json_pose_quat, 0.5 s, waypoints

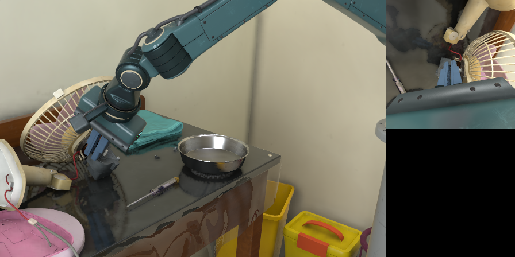R 646 37 72, 37 -44 -82, 81 -28 52, 5. Camera 537 856 426, -8 -93 -35, -100 7 4
{"arm": {"position": [0.646, 0.037, 0.072], "rotation": [0.298, 0.799, 0.520, 0.037], "gripper": 0.005}}

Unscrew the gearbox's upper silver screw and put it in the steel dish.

{"arm": {"position": [0.649, 0.033, 0.075], "rotation": [0.262, 0.937, 0.177, 0.148], "gripper": 0.007}}
